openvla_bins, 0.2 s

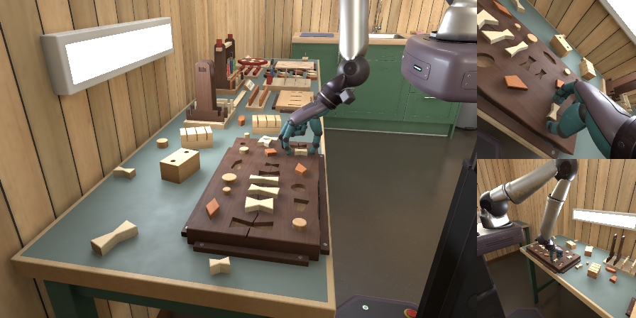R 169 -26 920, 1 90 43, -100 -3 9, 48, tips 15 17 124, 24 80 125, 6 79 125, -10 40 64, -22 40 57. Base. Camera 429, -1 -90 -43

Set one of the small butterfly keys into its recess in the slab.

126 121 127 128 128 128 130 128 128 128 128 128 128 128 128 128 128 128 128 128 128 128 128 128 128
